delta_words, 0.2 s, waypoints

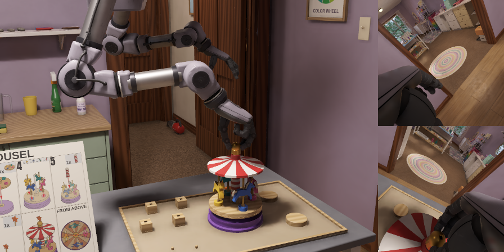R 122 380 1126, 0 100 1, 99 0 15, 21, tips 15 27 124, 22 64 125, 5 62 124, -12 42 57, -28 39 52. L 130 302 1762, 7 100 0, -99 7 -7, 96, tips 15 12 123, 26 -105 124, 5 -106 125, -16 -106 122, -40 -102 103. Base. Camera 612, -1 28 96, 100 2 0

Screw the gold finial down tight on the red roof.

R down 1 away 2 tipnear 1 cw 17 close 14t503517495i499492498m500494498r500500500l500501498 L right 1 up 1 tipleft 1 B500500501
